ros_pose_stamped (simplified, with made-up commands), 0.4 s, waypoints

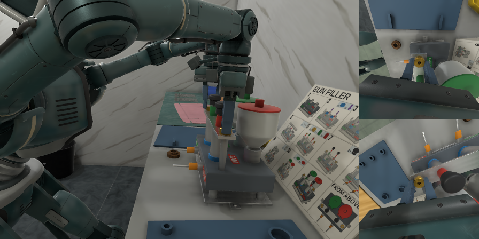R 511 -127 185, 0 1 -100, 15 99 1, 25. L 508 102 186, 1 0 -100, 96 -27 1, 25. Base. Camera 394 -633 330, 2 97 -26, 100 -1 5
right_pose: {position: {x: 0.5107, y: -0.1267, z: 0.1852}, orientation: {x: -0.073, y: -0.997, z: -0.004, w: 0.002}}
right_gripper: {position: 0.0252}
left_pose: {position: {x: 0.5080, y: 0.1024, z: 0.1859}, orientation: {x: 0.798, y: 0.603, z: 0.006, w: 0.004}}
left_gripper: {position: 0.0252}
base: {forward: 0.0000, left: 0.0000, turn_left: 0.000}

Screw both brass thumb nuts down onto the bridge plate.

right_pose: {position: {x: 0.5101, y: -0.1273, z: 0.1841}, orientation: {x: -0.534, y: -0.846, z: 0.007, w: 0.002}}
right_gripper: {position: 0.0208}
left_pose: {position: {x: 0.5058, y: 0.1056, z: 0.1849}, orientation: {x: 0.987, y: 0.159, z: -0.002, w: -0.010}}
left_gripper: {position: 0.0197}
base: {forward: 0.0001, left: 0.0000, turn_left: 0.000}
